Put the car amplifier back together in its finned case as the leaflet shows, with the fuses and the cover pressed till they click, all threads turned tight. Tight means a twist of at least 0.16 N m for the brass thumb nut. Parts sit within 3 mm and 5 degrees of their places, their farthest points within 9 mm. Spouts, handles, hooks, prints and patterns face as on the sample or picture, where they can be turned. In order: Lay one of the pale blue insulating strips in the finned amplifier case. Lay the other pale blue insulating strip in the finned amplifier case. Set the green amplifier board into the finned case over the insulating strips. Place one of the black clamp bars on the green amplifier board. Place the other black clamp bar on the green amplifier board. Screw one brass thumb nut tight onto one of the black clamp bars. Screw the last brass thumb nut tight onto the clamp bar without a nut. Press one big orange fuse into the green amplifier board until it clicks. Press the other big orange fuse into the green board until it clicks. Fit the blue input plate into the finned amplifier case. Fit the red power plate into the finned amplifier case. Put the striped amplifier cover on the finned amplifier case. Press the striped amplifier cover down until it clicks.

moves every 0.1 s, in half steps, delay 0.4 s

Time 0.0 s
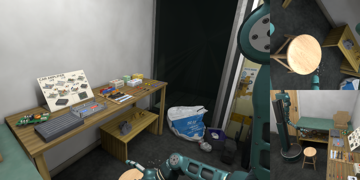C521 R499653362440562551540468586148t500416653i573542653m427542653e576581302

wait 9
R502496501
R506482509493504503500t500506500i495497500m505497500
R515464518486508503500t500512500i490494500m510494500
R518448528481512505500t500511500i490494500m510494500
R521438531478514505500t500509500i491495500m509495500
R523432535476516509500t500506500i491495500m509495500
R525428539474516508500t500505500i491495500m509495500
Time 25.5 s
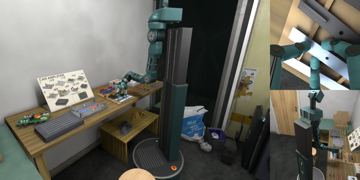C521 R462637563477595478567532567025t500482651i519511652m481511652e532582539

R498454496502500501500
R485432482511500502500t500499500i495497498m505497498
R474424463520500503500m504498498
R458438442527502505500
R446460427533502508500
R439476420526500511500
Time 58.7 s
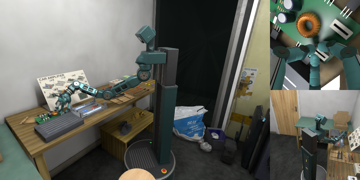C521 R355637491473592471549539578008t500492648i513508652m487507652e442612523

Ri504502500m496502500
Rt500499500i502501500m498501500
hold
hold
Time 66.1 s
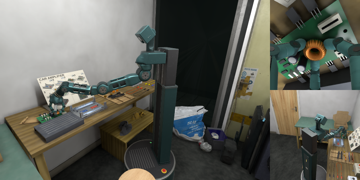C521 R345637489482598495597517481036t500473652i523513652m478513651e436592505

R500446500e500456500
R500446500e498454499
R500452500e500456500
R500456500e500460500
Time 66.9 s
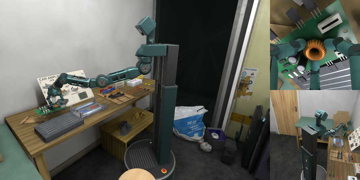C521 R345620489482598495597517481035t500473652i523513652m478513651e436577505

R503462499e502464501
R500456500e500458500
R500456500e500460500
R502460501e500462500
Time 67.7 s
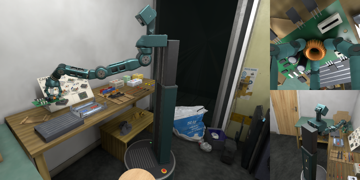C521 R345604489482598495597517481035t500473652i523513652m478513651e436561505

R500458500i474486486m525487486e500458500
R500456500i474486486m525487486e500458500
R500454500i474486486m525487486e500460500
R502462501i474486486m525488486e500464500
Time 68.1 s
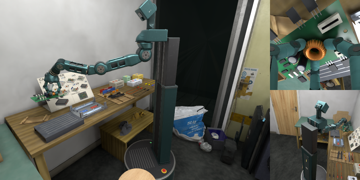C521 R345594489482598495597517481035t500473652i523513652m478513652e436550505

R502462501i474486486m525488486e500462500
R500464500i474486486m525488486e500460500
R500468500i474486486m525488486e500464500
R503478499i474487486m525488486e500476500
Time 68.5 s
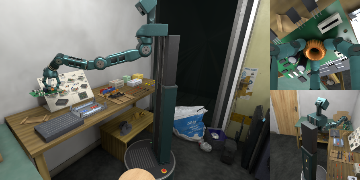C521 R345586489482598495597517481035t500473652i523513652m478513652e436543505

Rt500521490i474487486m525488486
R500496500i474487486m525488486
Ri474487486m525488486
Ri474487486m525488486
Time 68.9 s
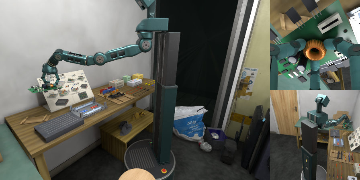C521 R345580489482598495597517481035t500473652i523513652m478513652e436535505

Ri474487486m525488486
Ri474487486m525488486
R516490508499500502500i474487486m525488486
R537484516i474487486m525488486
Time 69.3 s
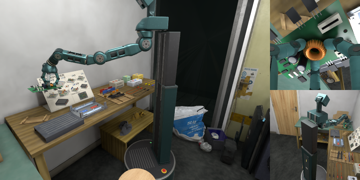C521 R345579489482598495597517481035t500473652i523513652m478513652e436534505

R554488523499502506500i474487486m525488486
R561490526498502511500i474487486m525488486
R567494529499500513500i474487486m525488486
R575494534498500518500i474487486m525488486
R585498538498502522500i474487486m525488486
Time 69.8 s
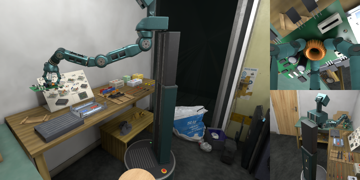C521 R350577492481598495596518480035t500473652i523513652m478513652e441547507

R594500541498502518500i474487486m525488486
R601500546502502508500i474487486m525488486
R601508546502504501500i474487486m525489486
R598522543502504497500i474487486m525489486
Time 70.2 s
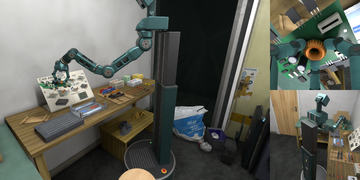C521 R362576497470595494594528480035t500473652i523513652m478513652e450563510

R588544540501502494500i474487486m525489486
R575568534501502494500i474487486m525489486
R560586528502502492500i474487486m525489486
R543596522502502485500i474487486m525489486
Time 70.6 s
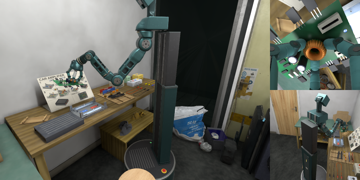C521 R383577507462592495590536477035t500473652i523513652m478513652e465579515

R528602515502502478500i474487486m525489486
R518608509502502471500i474487486m525489486
R511606505500502469500i474487486m525489486
R505598503500502477500i474487486m525489486
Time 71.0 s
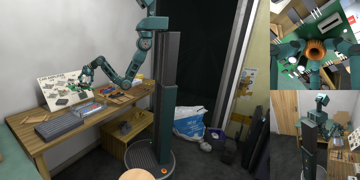C521 R400591514465594496591533477035t500473652i523513652m478513652e482589520

R503582502500500484500i474487486m525489486
R502562501i474488486m525489486
R502538501i474488486m525489486
R502516501i474488486m525489486
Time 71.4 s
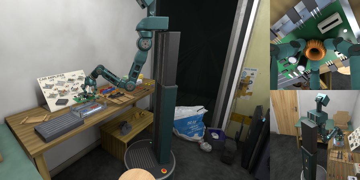C521 R405614517485599498596514475035t500473652i523513652m478513652e488592522

Ri474488486m526489486
Ri474488486m526489486
Ri474488486m526490486
Ri474488486m526490486
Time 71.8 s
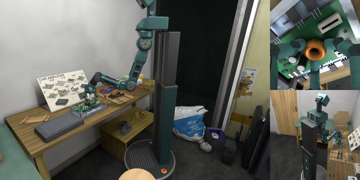C521 R406629517492600498597507475035t500473652i523513652m478513652e490592522

Ri474488486m526490486
R500502500i474488486m526490486
R498506499i474488486m526490486
R498508499501500498500i474488486m526490486
R498508499i474488486m526490486
R500508500i474488486m526490486
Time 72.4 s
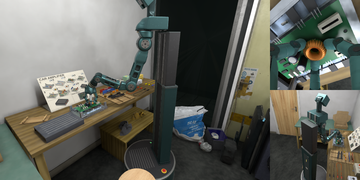C521 R406629517492600498597507475035t500473652i523513652m478513652e490592522

R502506501i474488486m526490486
R502506501i474488486m526490487
R500506500i474488486m526490487
R501506498t500521490i473488486m526490486
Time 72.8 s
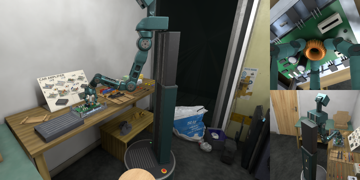C521 R405632517493600499597507476035t500473652i523513652m478513652e490592522

R499508497i473488486m526490486
R498506499i473488486m526490486
R498504499i473488486m526490487
Ri473488486m526490486
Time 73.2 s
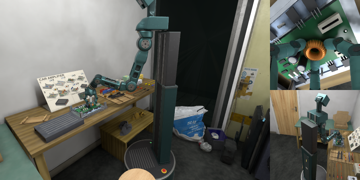C521 R405633517493600499597507475035t500474651i523513652m478513652e490592522

Ri473488486m526490487
Ri473488486m526490487
Ri473488486m526491487
Ri473488486m526491486
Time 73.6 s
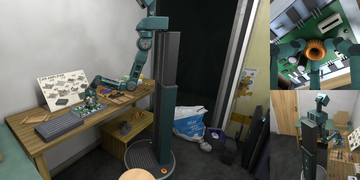C521 R405635517493600499597507475035t500474651i523513652m478513652e490593522

R500500500t500513495i483493493m516494493
Rt500502499i497499499m503499499
Rt500499500i501500500m499500500
Rt500499500i501501500m499501500
Rt500499500i501501500m499501500
Rt500498500i501501500m498501500
Rt500497500i502501500m498501500
R500500500t500498500i502501500
Rt500500499
Rt500501500m498501500
Rt500500501
Rt500499500
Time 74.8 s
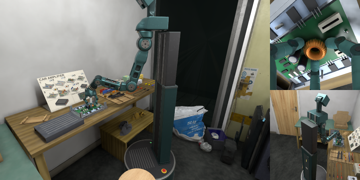C521 R405635517493600499597507476044t500468652i526515652m475515652e491593522

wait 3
R500478500t500499501i499500500m501500500
R503454502501502503500t500500501i498499500m502499500
R519440519500508507500t500507498i490494496m511494496
R538440537499512513500t500501500i499500500m501499500
R551454550500516523500t500504499i496498499m504498499
R561474558501518529500t500510497i489494496m511494496
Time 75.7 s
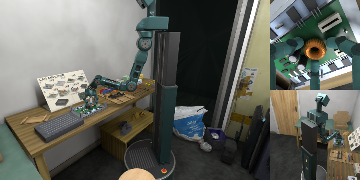C521 R405632517492600499597507475046t500468652i527515652m473516652e490592522

R565488563501520524500t500500501i503502502m497502502
R562494566502522515500t500496502
R565498570501524506500
R571500576501528498500m496502501
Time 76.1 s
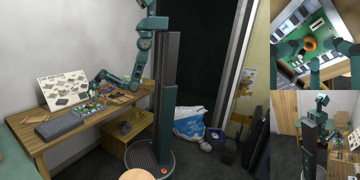C521 R412621524481598499593517467037t500471651i522513651m478513651e499595524

R574502578502530497500
R573502575500528496500
R564500567497524489500
R556500562495520481500
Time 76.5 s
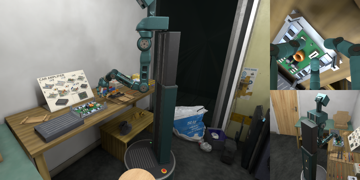C521 R426619539469595504583529453040t500471652i524514653m476514653e518597526

R549504558492518474500
R547508557487518471500
R551516559485516474500
R549524558489514479500
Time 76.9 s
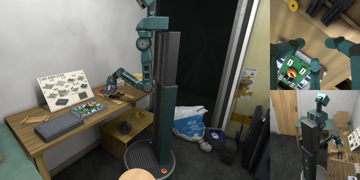C521 R441619555475596509573525437042t500471652i525515653m474515653e526596523

R534534537496508488500
R515538514499504494500
R503526502
hold
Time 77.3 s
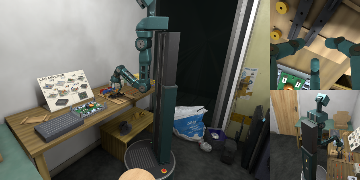C521 R453621568494600502567506426042t500471652i525515653m474515653e518597525

hold
hold
R499516502500498500500
R499530502
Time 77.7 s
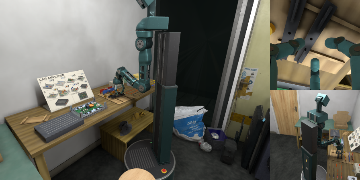C521 R457628573500600500564500423042t500471652i525515653m474515653e518597525

R497532501
R498528499502500501500
R500524500
R500518500t500503500i497498500m503498500
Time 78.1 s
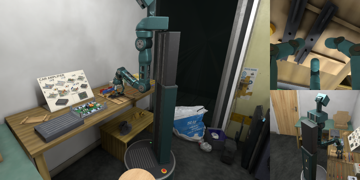C521 R457629573500600500565500424042t500471652i525515653m474515653e518597524

R500512500t500505500i495497500m505497500
R500508500t500505500i495497500m505497500
Rt500505500i495497500m505497500
R500502500t500499500i500500499m506497500
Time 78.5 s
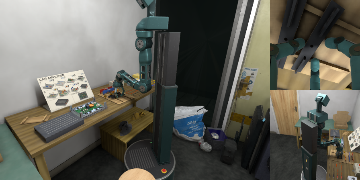C521 R457636573500600500565500424042t500471652i525515653m474515653e520596523

Ri500500499m506497499
Rt500500499m507496499
Rt500507498i495497499m504498498
Rt500509497i493496497m504497497
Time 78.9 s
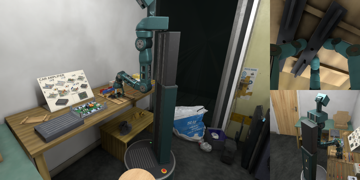C521 R457638573500600500565501424033t500475653i521512653m479512653e521596523

Ri494496498m503498498
Rt500507498m503497498
Ri497497499m503497498
Ri497497499m503497498
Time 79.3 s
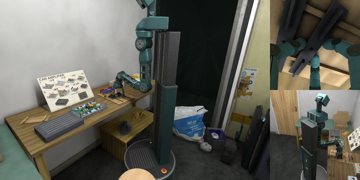C521 R457638573500600500565501424030t500473653i521512652m483510653e521596523

R500496500i497497499m503497498
R500478500i497497499m503497499
R495456497502498501500i497496499m502496499
R478440479505496508500i497496499m502496499
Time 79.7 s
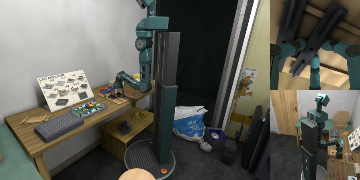C521 R457638573500600500565500424028t500474653i519511652m483510652e521596523

R460438462509496515500i497496498m502496498
R450454444513496524500i497496498m502496499
R449472431513494529500i497496498m502496499
R449486422508492529500i498496499m502496499
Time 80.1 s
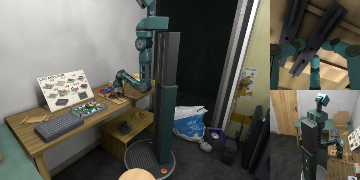C521 R456631573499600502565502424029t500474653i519511652m483510652e520597524

R451494416501492522500i498496499m502496499
R452498410494492513500i498496499m502496499
R453500405493490507500i498495498m502496498
R456502403491490504500i498495498m502496498
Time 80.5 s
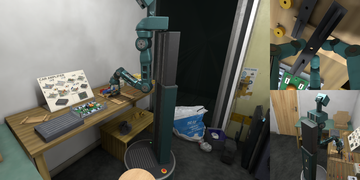C521 R446623562483598510566519427028t500474653i518511652m483510652e524596523

R460500400490490501500i498495498m502496498
R461500403493492493500i498495499m502496499
R459500407495492485500i498496499m502496499
R454504411499494476500i498495499m502496499
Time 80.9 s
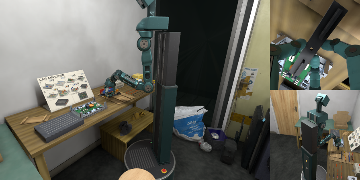C521 R434622540471595506569525432028t500474653i519511652m483510652e523596526

R449508415503494469500i498495499m502496499
R450514418506494471500i498495499m502496499
R456520426505496477500i498495498m502496499
R473530453503498488500i498495498m502496499
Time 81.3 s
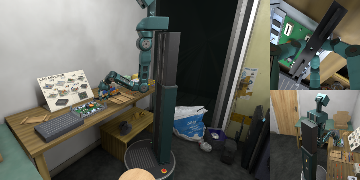C521 R427622521475597501573519435029t500474653i519511652m483510652e512597525

R489536479i498495498m502496498
R498526496i498496498m502496498
Ri498496499m502496499
Ri498496499m502496499
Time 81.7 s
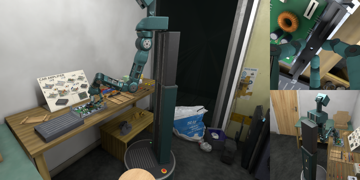C521 R417625503496600504578506438029t500474653i519511652m483510653e490592515

Ri498496499m502496499
Ri498495499m502496499
R500502500503500499500i498495499m502496499
R500504500i498495498m502496498
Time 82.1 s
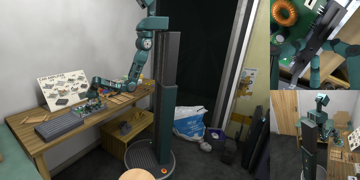C521 R416631500498600504578505438029t500474653i519511652m483510652e489591513

R500506500503500499500i498495498m502496498
R498506499i498495498m502496498
R499504497i498496499m502496499
R499504497i498496499m502496499
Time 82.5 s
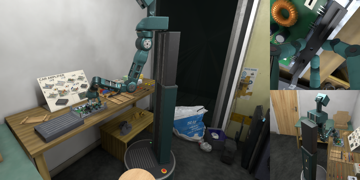C521 R416631500498600505578505438029t500474653i519511652m483510653e489591513

R500506500i498496499m502496499
R500506500i498495499m502496499
R502504501i498495499m502496499
Ri498495499m502496499
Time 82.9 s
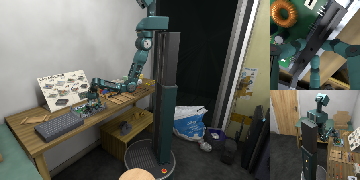C521 R415632500498600506578505438028t500474653i519511652m483510652e489591513

Ri498496498m502496498
Ri498496498m502496498
Ri498496498m502496498
R500504500i499496499m502496499
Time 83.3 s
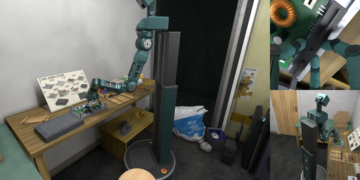C521 R416633500498600506578505438029t500474653i519511652m483510652e489591513

R500506500t500506498i499497499m502497499
R500506500t500502500i500499500m501499500
R500506500t500499500i501500500m499500500
Rt500499500m499501500
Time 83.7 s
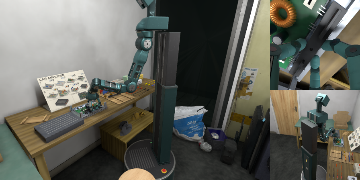C521 R416633500498600506578505438028t500474653i518511652m483510652e489591513

Rt500498500i502501500m498501500
Rt500498500i502501500m497502500
Rt500496499i505503500m493504500
Rt500498499i505503500m492505500
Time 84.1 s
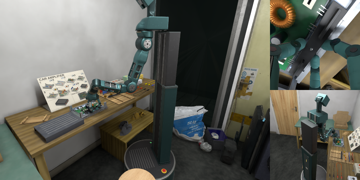C521 R416635500498600506578505438031t500472654i519511652m482510652e489591513

Rt500500499m492504500
R500490500
R500468500t500501500m496502501
R504448512498506503500t500501500m500500501
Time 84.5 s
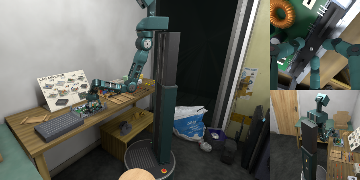C521 R416635500498600506578505438039t500469653i523513652m478513652e489591513

R514438534494514510500m502499500
R523446561490522520500
R532464585488528530500
R540480600489534533500
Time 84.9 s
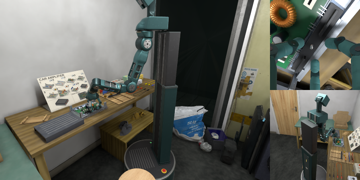C521 R416632500498600506578505438045t500469652i525515652m472516652e489591513

R542490603489540529500
R539498601493542519500
R536502602498544508500
R536502602497546501500
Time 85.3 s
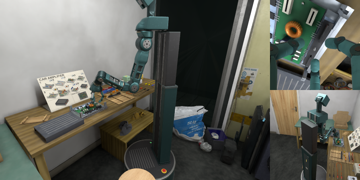C521 R420621512484599501567511427044t500470652i525515652m473515652e497594519

R536500602497548498500
R536500602498546496500
R536500602496544491500
R533502603493544481500
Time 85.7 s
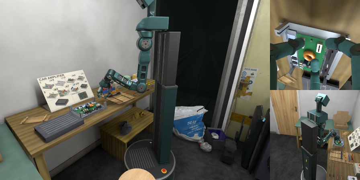C521 R428619535469595502539515409043t500470652i525515652m473515652e511596525

R532506604487540468500
R530512600483534466500
R528520592485528474500
R523528570492522483500
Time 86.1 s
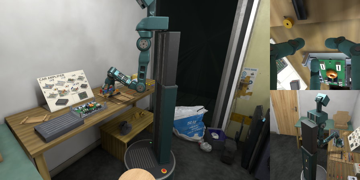C521 R436619557474596509506511401043t500470652i525515652m473515652e510596527

R515536537496512491500
R504534512499504497500
hold
R498504499
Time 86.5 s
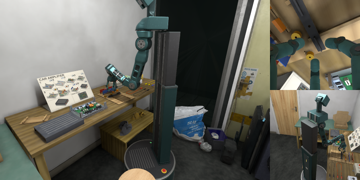C521 R444623581497600501479500402043t500470652i525515652m473515652e495593537

hold
hold
R499514497
R500528496
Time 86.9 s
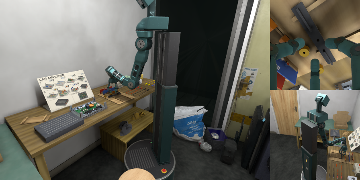C521 R445628584500600500475499403043t500470652i525515652m473515652e495593537

R499532497500502500500
R500528500
R500524500
R500520500t500503500i498499500m502499500
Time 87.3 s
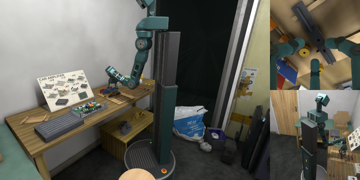C521 R445630584500600500475500403043t500470652i525515652m473515652e496593537

R500512500t500505500i497498500m504498500
R501510498t500505500m503498501
R501508498t500505500i497498500m502499501
Rt500505500i499500500m503498500
